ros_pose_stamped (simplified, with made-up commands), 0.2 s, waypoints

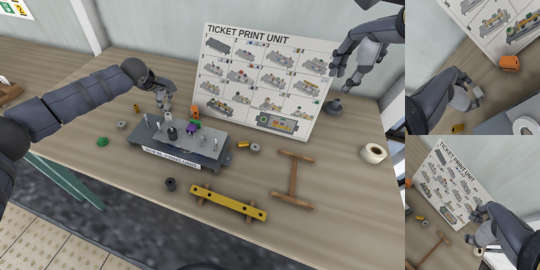R 485 -297 1135, 0 0 -100, 100 -9 0, 36, tips 15 21 125, 23 72 125, 6 73 125, -10 40 66, -21 39 59. L 696 130 887, 4 8 -100, -91 41 -1, 19, tips 15 -23 124, 15 -71 125, 7 -43 74, -10 -40 66, -21 -39 59. Base. Head 0 50. Camera 139 -11 1374, 64 1 -77, 0 -100 -1
right_pose: {position: {x: 0.4854, y: -0.2972, z: 1.1351}, orientation: {x: -0.737, y: -0.676, z: 0.000, w: 0.002}}
right_gripper: {position: 0.0364}
right_thumb: {thumb_x: 0.0150, thumb_y: 0.0212, thumb_z: 0.1245}
right_index: {index_x: 0.0233, index_y: 0.0722, index_z: 0.1251}
right_middle: {middle_x: 0.0061, middle_y: 0.0728, middle_z: 0.1252}
right_ring: {ring_x: -0.0097, ring_y: 0.0405, ring_z: 0.0659}
right_little: {little_x: -0.0211, little_y: 0.0395, little_z: 0.0593}
left_pose: {position: {x: 0.6959, y: 0.1301, z: 0.8866}, orientation: {x: -0.541, y: 0.840, z: 0.022, w: 0.041}}
left_gripper: {position: 0.0190}
left_thumb: {thumb_x: 0.0150, thumb_y: -0.0230, thumb_z: 0.1241}
left_index: {index_x: 0.0153, index_y: -0.0706, index_z: 0.1254}
left_middle: {middle_x: 0.0066, middle_y: -0.0434, middle_z: 0.0737}
left_ring: {ring_x: -0.0099, ring_y: -0.0405, ring_z: 0.0658}
left_little: {little_x: -0.0214, little_y: -0.0390, little_z: 0.0595}
base: {forward: 0.0000, left: 0.0000, turn_left: 0.000}
head: {pan: 0.000, tilt: 0.873}

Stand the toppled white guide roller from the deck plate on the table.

right_pose: {position: {x: 0.4853, y: -0.2973, z: 1.1351}, orientation: {x: -0.737, y: -0.676, z: -0.001, w: 0.003}}
right_gripper: {position: 0.0367}
right_thumb: {thumb_x: 0.0148, thumb_y: 0.0205, thumb_z: 0.1244}
right_middle: {middle_x: 0.0060, middle_y: 0.0728, middle_z: 0.1251}
right_ring: {ring_x: -0.0098, ring_y: 0.0402, ring_z: 0.0660}
right_little: {little_x: -0.0208, little_y: 0.0395, little_z: 0.0595}
left_pose: {position: {x: 0.6962, y: 0.1305, z: 0.8882}, orientation: {x: -0.476, y: 0.876, z: 0.037, w: 0.071}}
left_gripper: {position: 0.0217}
left_thumb: {thumb_x: 0.0151, thumb_y: -0.0209, thumb_z: 0.1247}
left_index: {index_x: 0.0153, index_y: -0.0718, index_z: 0.1259}
left_middle: {middle_x: 0.0066, middle_y: -0.0435, middle_z: 0.0745}
left_ring: {ring_x: -0.0100, ring_y: -0.0405, ring_z: 0.0657}
left_little: {little_x: -0.0213, little_y: -0.0387, little_z: 0.0598}
base: {forward: -0.0001, left: 0.0001, turn_left: 0.000}
